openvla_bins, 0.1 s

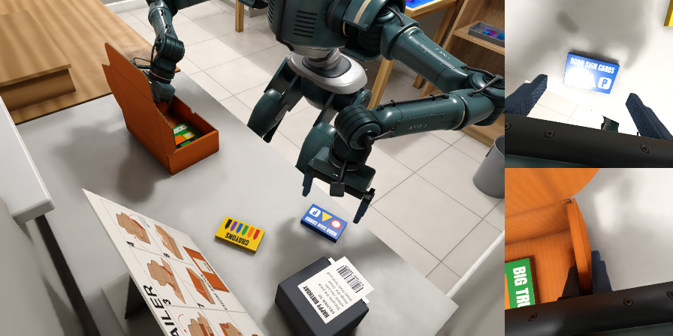R -312 -148 1001, -44 83 34, -66 -56 50, 9. L 169 75 737, -4 70 71, -82 -43 38, 110. Base. Camera 653, 5 -69 -72

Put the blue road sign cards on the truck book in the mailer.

128 128 128 128 128 128 18 127 137 136 128 128 128 255 128 128 128
